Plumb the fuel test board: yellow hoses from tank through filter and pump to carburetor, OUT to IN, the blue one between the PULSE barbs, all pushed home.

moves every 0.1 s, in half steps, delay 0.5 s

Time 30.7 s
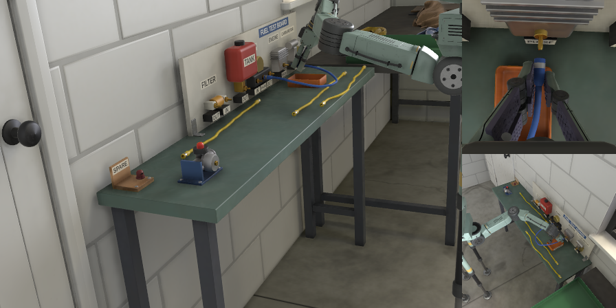C519 R553618800456588521542500591012e574576698

R487500506
R479500511
R476500513
R473500514
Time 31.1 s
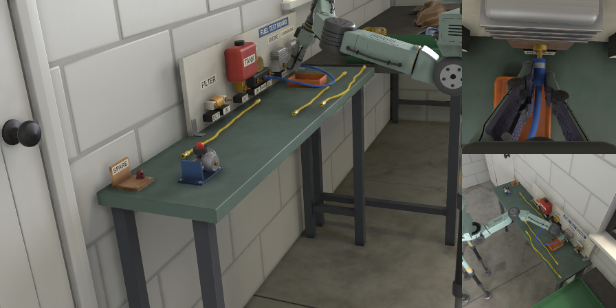C519 R551618802457588521542500591012e575576700

hold
hold
R489500507
R496500502
R503498499
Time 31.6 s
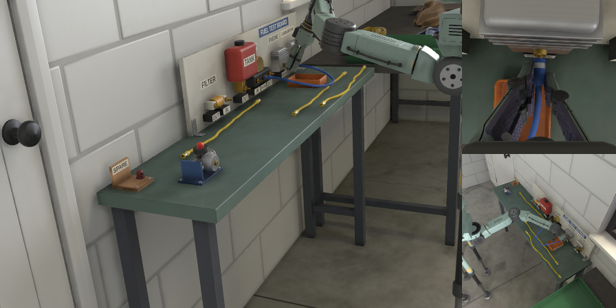C519 R549618803457588520542500591012e576577702

R508498495
R508498495
hold
hold
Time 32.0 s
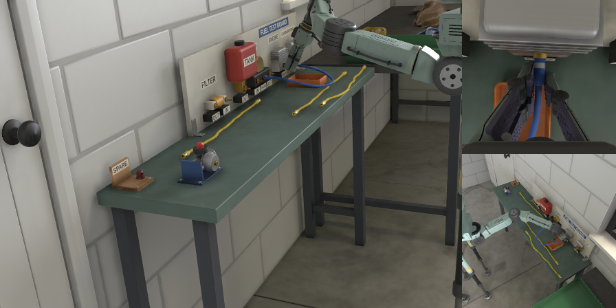C519 R549618803457588520542500591012e576577701

R508498495500500500520
hold
hold
R500500500
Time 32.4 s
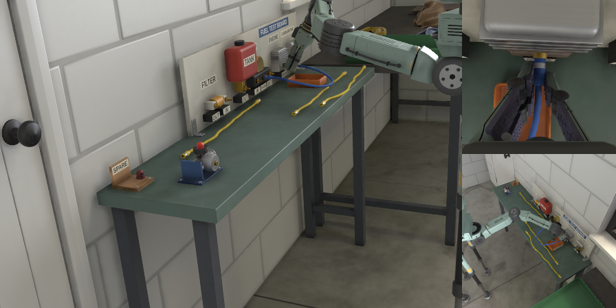C519 R549618803456587521543499591012e575577700

hold
hold
R507490497
R518472490e503478495
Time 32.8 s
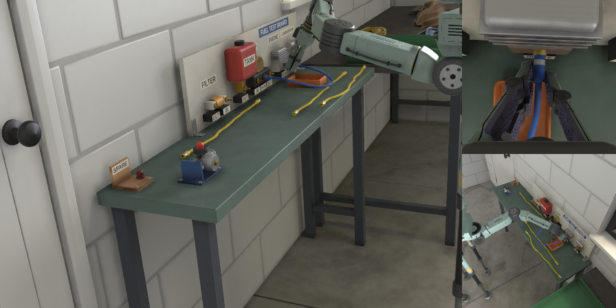C519 R550617802456587521543499590022e575577700

R537456489498506499500e506468494
R558444497495518497500
R571450510491530495500
R576466522490542494500
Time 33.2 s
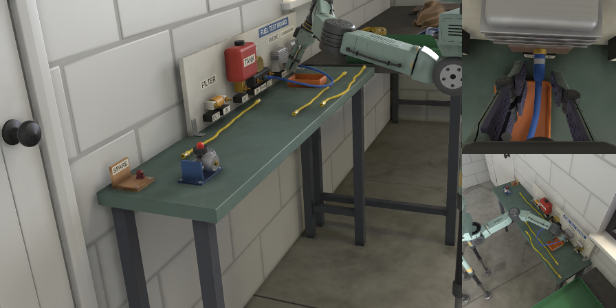C519 R550617802456587521543499590032e575576700

R577476532490550494500
R577480534490554494500e520494526
R578484533490554497500e521494527
R575488531492552498500e522500529
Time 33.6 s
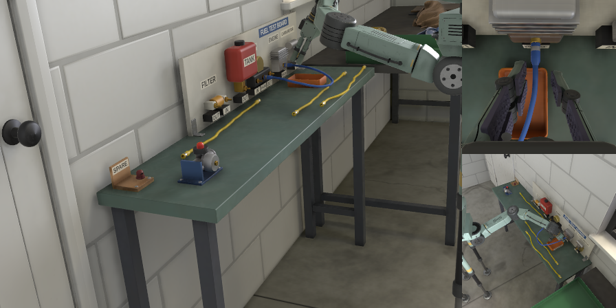C519 R559607801459588523550501586032e577570699

R575498531490552497500e524506533
R577506532488552497500e529508541
R577512532488552497500e533512543
R574520532488552497500e536516545
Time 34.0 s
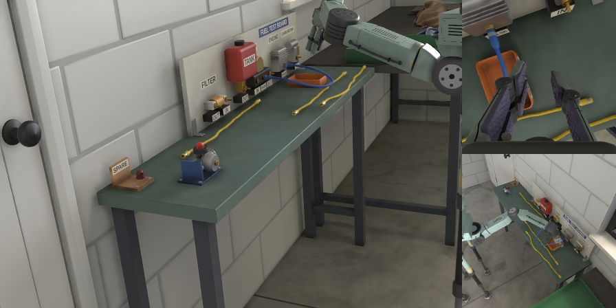C519 R576602808473592529579504562032e581569704

R575528531488552497500e540520547
R571532529488550497500e545518550
R570534528486550496500
R564532526489546496500
